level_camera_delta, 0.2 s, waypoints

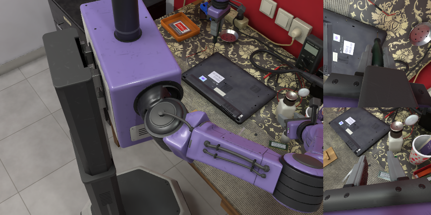R 405 919 696, -9 58 81, 99 0 11, 42. L 218 937 1165, 0 100 0, 64 0 77, 23. Base. Camera 1096, 0 78 63, 100 1 0

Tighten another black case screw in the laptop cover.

R500500500499500500500 L499502500500636500477 B500500500
